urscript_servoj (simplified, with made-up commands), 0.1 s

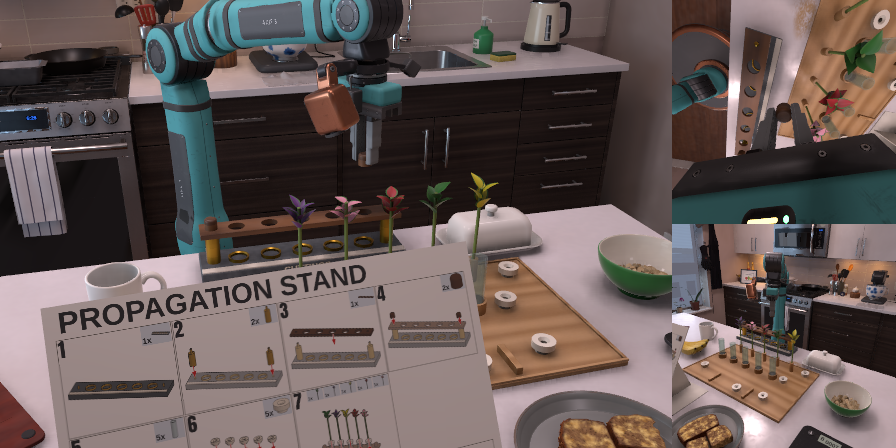R joints -36 -9 90 -1 99 91, 460 283 222, 1 -1 -100, 83 56 0, 21. Camera 1488 79 582, -90 14 -42, 15 99 -1
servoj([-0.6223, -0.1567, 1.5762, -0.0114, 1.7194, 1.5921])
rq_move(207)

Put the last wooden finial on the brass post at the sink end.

servoj([-0.7751, -0.2066, 1.7375, -0.0027, 1.6096, 1.7639])
rq_move(221)
